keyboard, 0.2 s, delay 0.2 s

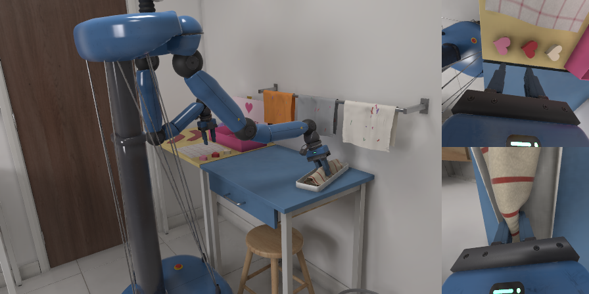R 429 614 1521, 29 93 -24, -71 38 59, 19. L -99 534 1907, 8 100 4, 85 -9 51, 40. Base. Camera 1431, -2 29 96, 100 7 0

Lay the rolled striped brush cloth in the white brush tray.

R> a1 r1 w1 z10
